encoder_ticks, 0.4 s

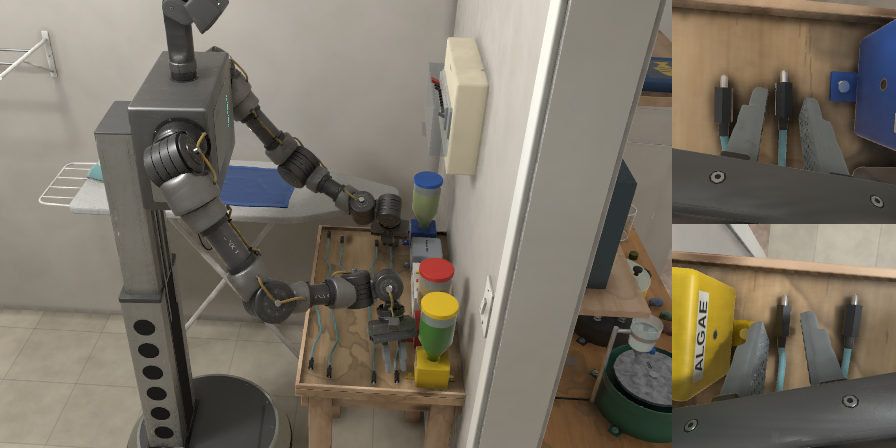R joints 28 15 -39 70 30 -93 75, 576 -331 35, 12 -45 -88, -97 -26 0, 27. L joints 35 3 -45 54 29 -91 85, 594 228 17, 10 46 -88, 98 -21 0, 27. Torso joints 939. Base. Camera 422 -1563 1298, 0 83 -56, 100 1 2
2372,2218,1602,2845,2385,987,2900,27,2443,2079,1533,2662,2378,1017,3013,27,939,0,0,2048

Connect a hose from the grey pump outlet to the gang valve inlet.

2367,2201,1620,2799,2377,1032,2899,27,2443,2078,1533,2660,2377,1019,3013,0,939,0,0,2048
